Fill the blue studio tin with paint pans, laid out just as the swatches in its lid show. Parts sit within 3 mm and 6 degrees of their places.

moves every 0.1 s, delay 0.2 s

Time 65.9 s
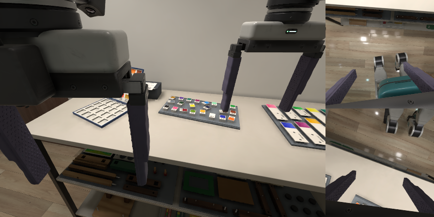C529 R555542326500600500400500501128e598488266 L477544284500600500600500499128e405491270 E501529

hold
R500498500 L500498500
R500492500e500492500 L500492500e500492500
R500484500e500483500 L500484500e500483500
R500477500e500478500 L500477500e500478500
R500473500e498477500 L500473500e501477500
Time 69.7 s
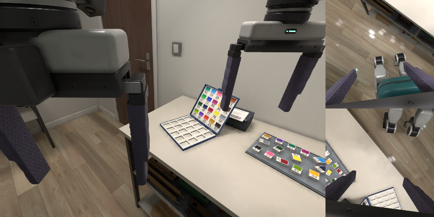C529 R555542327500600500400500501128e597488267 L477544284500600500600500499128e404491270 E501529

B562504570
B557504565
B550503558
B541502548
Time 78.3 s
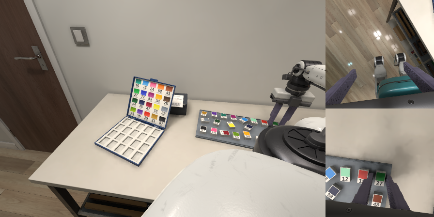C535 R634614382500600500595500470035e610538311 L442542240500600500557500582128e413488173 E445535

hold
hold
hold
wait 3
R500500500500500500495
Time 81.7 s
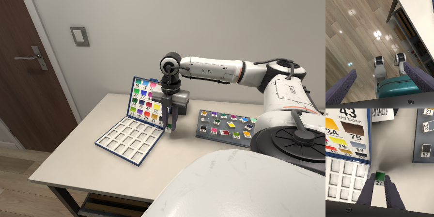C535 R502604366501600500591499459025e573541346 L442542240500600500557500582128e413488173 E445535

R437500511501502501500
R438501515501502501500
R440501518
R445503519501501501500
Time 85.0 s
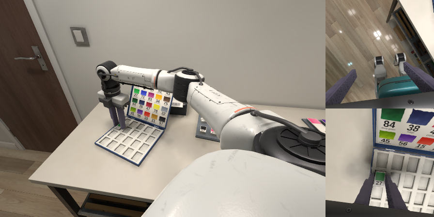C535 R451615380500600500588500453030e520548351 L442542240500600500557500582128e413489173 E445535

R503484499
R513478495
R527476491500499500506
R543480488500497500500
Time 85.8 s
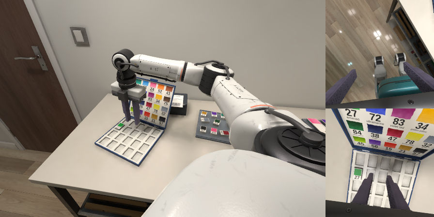C535 R476603374500600501590501457036e548544353 L442542240500600500557500582128e412489173 E445535

R565501495499496500500
R565500499499497500500
R565500502499497499500
R564500506499496499500
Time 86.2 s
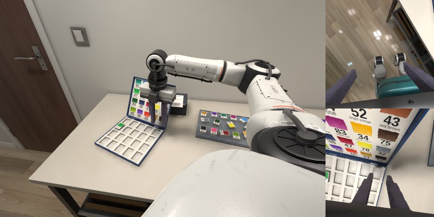C535 R504603372499600501592501462036e575541345 L442542240500600500557500582128e412489173 E445535

R564501509499496499500e541491471
R563500513499497499500e536495470
R562500517499497500500
R561500520500497500500
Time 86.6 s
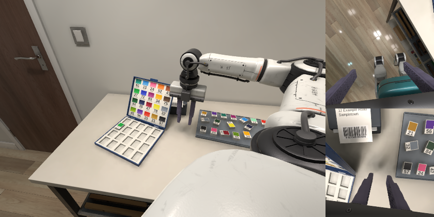C535 R532603375500600500594500467036e594536332 L442542240500600500557500582128e413488173 E445535

R560500523500497499500
R558500527500496499500
R556502529500496499500e505502494
R551506529501497499500
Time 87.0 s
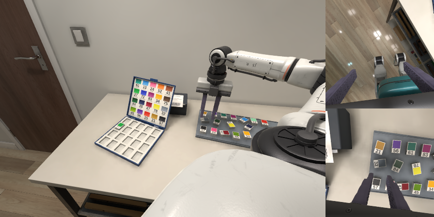C535 R558603385499600499596500472036e601534324 L442542240500600500557500582128e413488173 E445535

R544509528501497499500
R530510521
R517509512501498499500
R507505506
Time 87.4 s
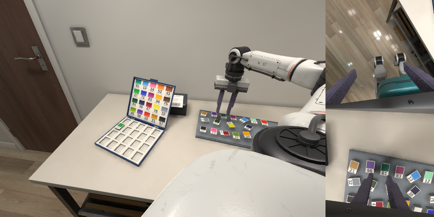C535 R577606396500600499597500475036e600535325 L442542240500600500557500582128e412489173 E445535

hold
hold
hold
hold
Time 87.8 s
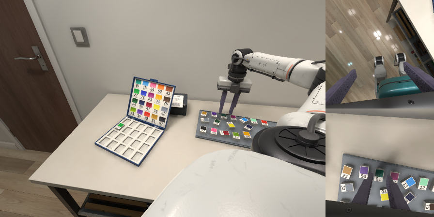C535 R579608398500600500597500477036e600535326 L442542240500600500557500582128e412489173 E445535

hold
R499505500
R499511500500501500500
R499513501
R500512501
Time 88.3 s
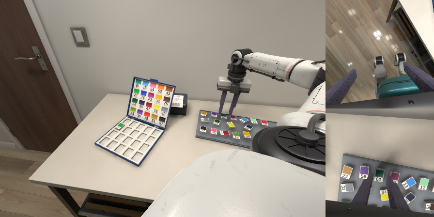C535 R579609398500600500597500476036e600535326 L442542240500600500557500582128e412489173 E445535

R500509500
R500505500
R500503500
R500501500
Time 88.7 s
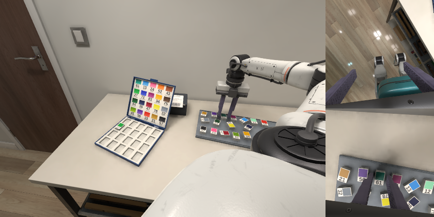C535 R579614398500600500597500476036e599535326 L442542240500600500557500582128e412489173 E445535

hold
R500499500500500500486
R500500500
hold
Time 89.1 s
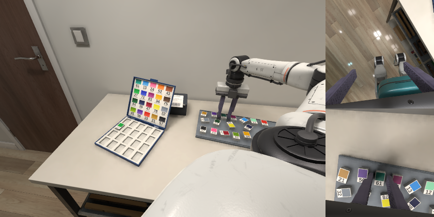C535 R579614398500600500597500476036e599535326 L442542240500600500557500582128e412489173 E445535

hold
R500500500500500500494
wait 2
R500493500
R499486499
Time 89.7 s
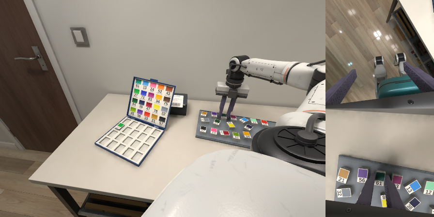C535 R579614398500600500597500476025e599535326 L442542240500600500557500582128e412489173 E445535

R495483495
R489482488e506502493
R476484477499501500500
R464488468499502500500
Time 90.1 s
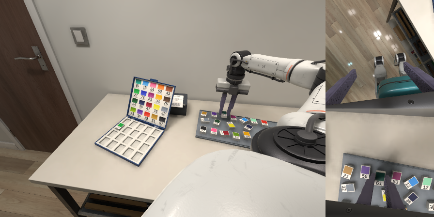C535 R576607395500600501597500476025e601535324 L442542240500600500557500582128e412489173 E445535

R456494464500503500500
R452499463499503501500
R448501466499503501500e497501504
R445501470499503501500e492506512
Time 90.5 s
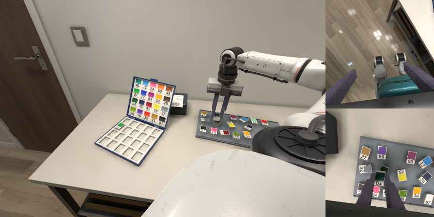C535 R558604381501600501596499472025e603533321 L442542240500600500557500582128e413488173 E445535

R443500474499503501500
R442500478499503501500
R441501484499503500500
R439500490500504500500
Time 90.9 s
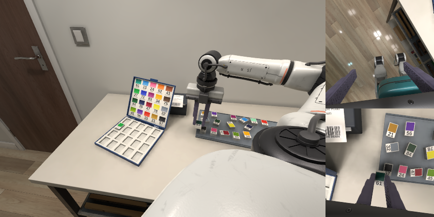C535 R534604369500600500595500468025e597535329 L442542240500600500557500582128e412488173 E445535

R438500497500504501500
R438500502500503501500
R440500508500503500500
R441500514500503500500
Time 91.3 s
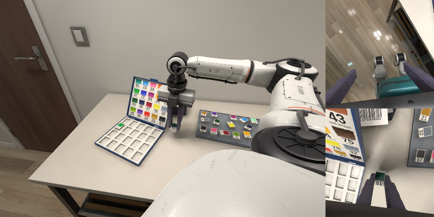C535 R507604367501600500593499463025e578540344 L442542240500600500557500582128e413488173 E445535

R441500520500503501500e443507519
R443500524501503501500e442502514
R445501528502503501500e441501509
R448502531502503501500e440502504
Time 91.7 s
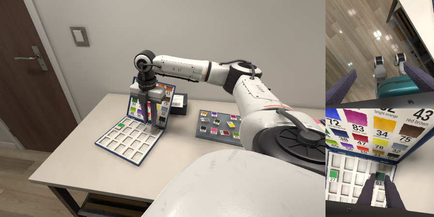C535 R482604375501600499591499458025e552543353 L442542240500600500557500582128e413488173 E445535

R453506532501503501500
R461509529501503501500
R474510522
R486509514
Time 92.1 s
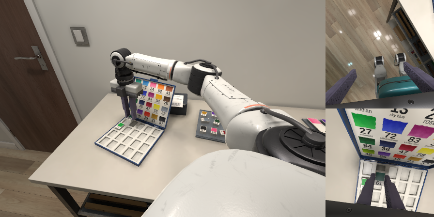C535 R461606387501600498589499454025e526544352 L442542240500600500557500582128e413488173 E445535

R494505508
hold
hold
hold
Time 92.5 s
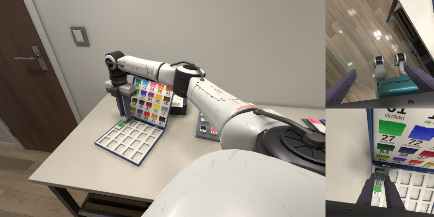C535 R457609391500600500589500454025e520545351 L442542240500600500557500582128e413488173 E445535

R501504500
R500509500
R500511500
R500511500
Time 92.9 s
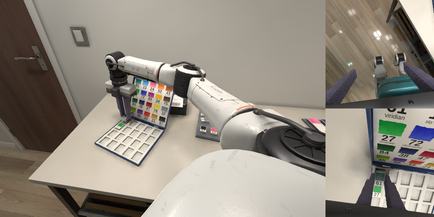C535 R457611391500600500589500454025e520545351 L442542240500600500557500582128e413488173 E445535

R500509500
R500507500500501500510
R500504500500501500505
hold
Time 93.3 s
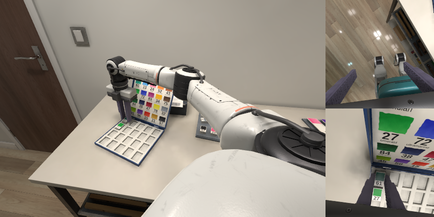C535 R457614391500600500588500453025e520547351 L442542240500600500557500582128e413488173 E445535

hold
R500500500
hold
hold
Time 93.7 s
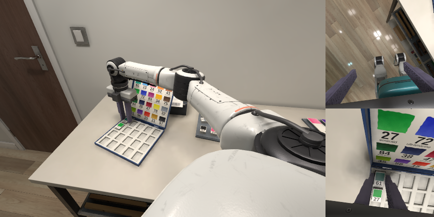C535 R457615391500600500588500453030e520547351 L442542240500600500557500582128e413488173 E445535

hold
R500494500
R502486499500499500500
R511478496500497500500
R523475492500494500522
R537480487500489500500
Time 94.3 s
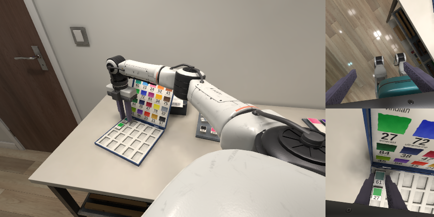C535 R458611391500600500589500454030e524545352 L442542240500600500557500582128e413488173 E445535

R548487482500485500500
R554494478499482499500
R556498476499481499500
R556500474499481500500
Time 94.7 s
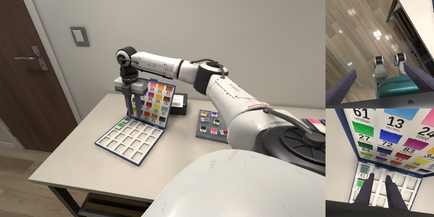C535 R475603385500600501596501471050e547543353 L442542240500600500557500582128e412489173 E445535

R556500474499481500500
R556501475498481499500
R556501475498481499500
R557500475499481499500
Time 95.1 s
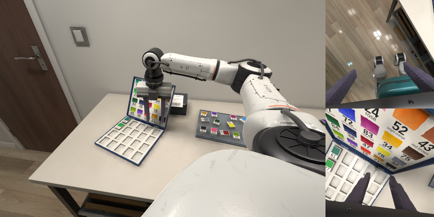C535 R499603374500600501600500499052e573541346 L442542240500600500557500582128e412489173 E445535

R557500475499481499500e551489464
R557500477499481500500e546491459
R557501478499481500500
R557501480499481500500
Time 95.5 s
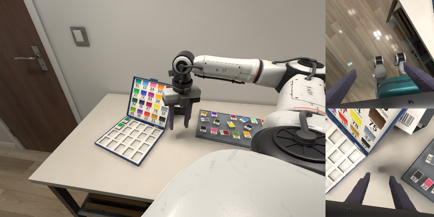C535 R524603363500600501596500527052e596536330 L442542240500600500557500582128e412488173 E445535

R558500482499482499500
R559500484499482499500e528495446
R559500486499481499500e524501445
R559500489500481500500
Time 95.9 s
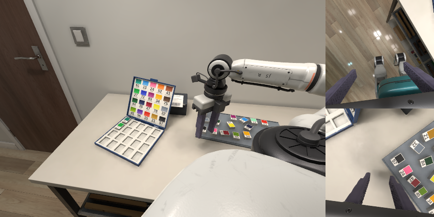C535 R549603355500600500585500553052e611532306 L442542240500600500557500582128e413489173 E445535

R560500492500481499500
R561500495500481499500e507499459
R559500498499481499500e505503467
R547500500499485499500
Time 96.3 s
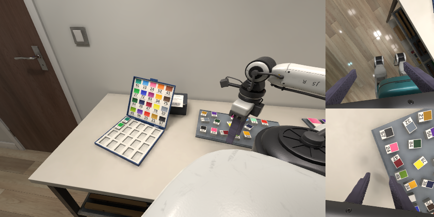C535 R575603350500600500567500575052e617532285 L442542240500600500557500582128e413488173 E445535

R534500503500489499500e501508491
R528500504500491499500e501530495 Le500501500
R527501504500491499500e499554500
R532504505500489499500e496554502
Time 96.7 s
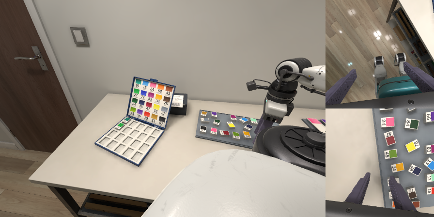C535 R595603350500600500550500587052e618539279 L442542240500600500557500582128e413489173 E445535

R539508507500487499500e497525502
R535509507500487499500e501495500
R523508505500491499500e502487500
R512506504500495499500e501493500
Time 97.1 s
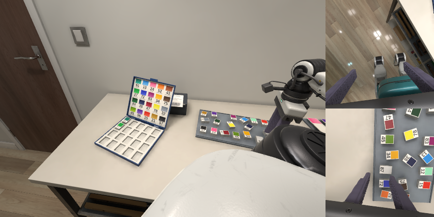C535 R609605353500600500534500594052e617551279 L442542240500600500557500582128e413489173 E445535

Re500498501
hold
hold
R500501500500500500496
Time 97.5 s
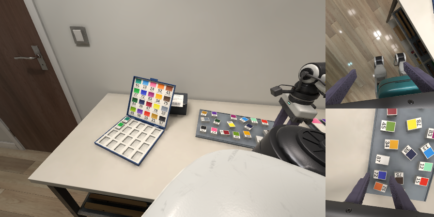C535 R614607354500600500528500596052e617549280 L442542240500600500557500582128e413488173 E445535

R499505500
R499510500
R499512500
R500512500
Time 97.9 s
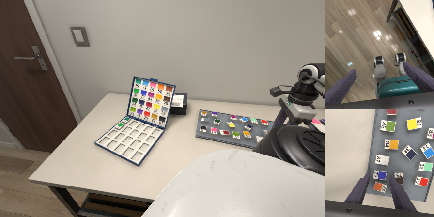C535 R614609354500600500528500596052e617550280 L442542240500600500557500582128e413488173 E445535

R500509500
R500506500e501493499
hold
hold
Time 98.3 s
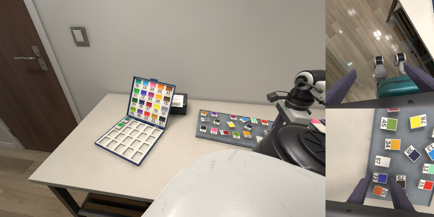C535 R614613354500600500528500596048e617549279 L442542240500600500557500582128e413488173 E445535

hold
R500500500500501500486
hold
R500500500500500500500
